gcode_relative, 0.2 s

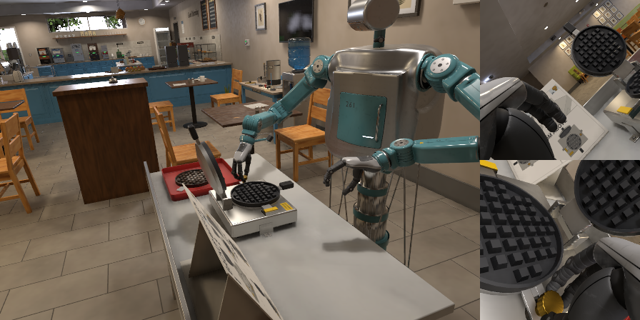R 473 -289 106, -1 0 -100, 96 28 0, 18, tips 12 27 124, 24 62 126, 2 58 124. L 409 133 189, 50 -29 -82, -71 41 -57, 58, tips 15 -10 124, 21 -83 125, 4 -83 126. Base. Camera 1175 741 652, -52 -78 -35, -81 58 -6

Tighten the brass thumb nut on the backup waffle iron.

T1 G91 G1 X0.0 Y0.0 Z0.0 A0.0 B0.0 C0.0 S4.4
T1 M100 (thumb) -7.0 -26.6 14.0
T1 M100 (index) 2.8 15.5 8.1
T1 M100 (middle) -1.2 11.0 6.7
T2 G91 G1 X0.0 Y0.0 Z0.0 A0.0 B0.0 C0.0 S57.5
